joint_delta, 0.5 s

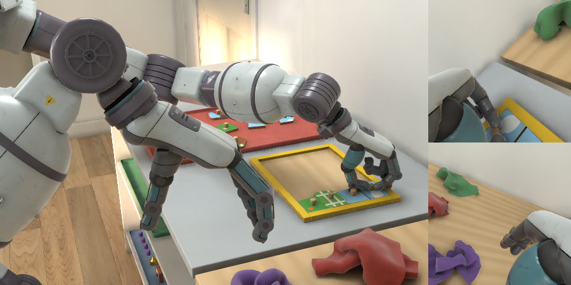R joints 63 54 -7 118 53 -98 27, 681 -397 263, 0 0 -100, 100 0 0, 119, tips 21 -14 152, 30 130 154, 6 130 155. L joints 85 24 -53 70 27 -66 43, 973 153 11, 4 1 -100, -99 -10 -4, 0, tips 24 -43 132, 27 -71 134, 9 -55 79. Torso joints 410. Base. Camera 787 -1026 654, -13 90 -41, 99 12 -4

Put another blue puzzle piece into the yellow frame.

L505504504510504488498509t500507501i499493500m500500504
